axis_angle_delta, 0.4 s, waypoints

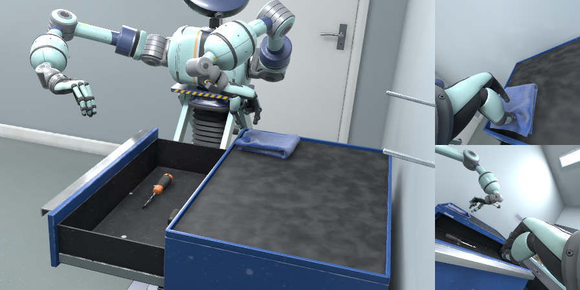R 574 -218 227, 30 64 -71, 31 64 70, 0, tips 15 41 124, 22 51 126, 4 50 125, -12 51 122. L 518 257 248, -13 22 -97, 55 -80 -25, 14, tips 15 -26 125, 15 -67 125, 7 -43 74, -10 -40 66. Camera 1979 574 779, -89 -25 -38, -29 96 6

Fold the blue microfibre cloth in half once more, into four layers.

right position: 0.0 0.0 0.0; thumb: 0.0 0.4 -0.1; index: -0.1 -0.3 -0.2; middle: 0.0 0.0 -0.1; ring: 0.0 0.1 0.0
left position: -3.2 2.4 2.6; rotation: -0.41 -0.18 -0.89 12.9; gripper: 1.4; thumb: 0.0 0.0 0.0; index: 0.0 0.0 0.0; middle: 0.0 0.0 0.0; ring: 0.0 0.0 0.0
